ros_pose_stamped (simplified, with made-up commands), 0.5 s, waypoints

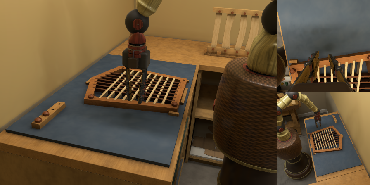R 489 191 90, -1 -1 -100, 100 7 -1, 33. Base. Camera 181 1062 537, 29 -86 -42, -94 -34 4
pose: {position: {x: 0.4886, y: 0.1910, z: 0.0896}, orientation: {x: -0.681, y: -0.733, z: 0.009, w: 0.000}}
gripper: {position: 0.0329}
base: {forward: 0.0000, left: 0.0000, turn_left: 0.000}

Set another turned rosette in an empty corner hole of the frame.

pose: {position: {x: 0.6481, y: 0.2916, z: 0.0898}, orientation: {x: -0.681, y: -0.732, z: 0.004, w: -0.001}}
base: {forward: -0.0001, left: 0.0000, turn_left: 0.000}
